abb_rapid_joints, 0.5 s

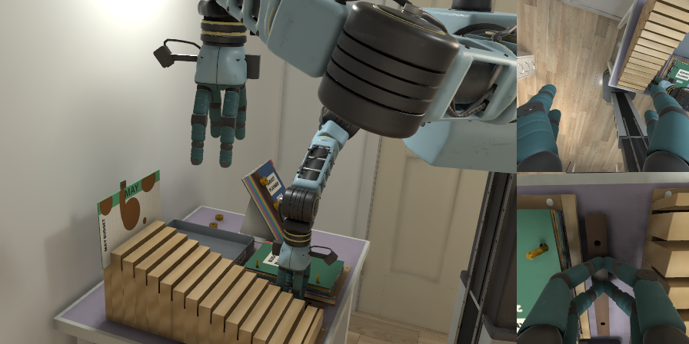R joints 35 34 -91 98 37 -68 0, 295 -106 23, 0 0 -100, 26 96 0, 0, tips 19 -5 130, 19 6 131, -19 7 131, -19 -4 131. L joints 98 58 -80 115 -79 103 -31, 415 218 461, 0 0 -100, 0 -100 0, 112, tips 19 66 131, 19 -66 131, -19 -66 131, -19 66 131. Torso joints 870. Base. Camera 301 895 663, 8 -94 -33, -99 -11 6
T_ROB_R: MoveAbsJ [34.5,34.3,-91.0,97.9,37.0,-67.8,0.4], vmax, fine, tool0;
T_ROB_R: g_MoveTo 0.0;
T_ROB_R: Set_thumb [18.7,-4.9,130.4];
T_ROB_R: Set_index [18.6,5.9,130.8];
T_ROB_R: Set_middle [-18.6,6.7,130.5];
T_ROB_R: Set_ring [-18.6,-4.1,130.6];
T_ROB_L: MoveAbsJ [98.1,58.3,-80.0,115.2,-78.8,103.4,-31.4], vmax, fine, tool0;
T_ROB_L: g_MoveTo 111.7;
T_ROB_L: Set_thumb [18.6,66.1,131.0];
T_ROB_L: Set_index [18.6,-66.1,131.0];
T_ROB_L: Set_middle [-18.6,-66.1,131.0];
T_ROB_L: Set_ring [-18.6,66.1,131.0];
Set_torso [870.2];
Set_base [0.0,0.0,0.0];

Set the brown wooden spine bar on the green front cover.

T_ROB_R: MoveAbsJ [32.2,34.3,-92.2,100.8,33.4,-68.9,4.0], vmax, fine, tool0;
T_ROB_R: Set_thumb [18.7,13.1,120.0];
T_ROB_R: Set_index [18.6,-21.9,113.2];
T_ROB_R: Set_middle [-18.6,-20.6,113.8];
T_ROB_R: Set_ring [-18.6,22.7,112.9];
Set_base [-0.1,0.0,0.0];
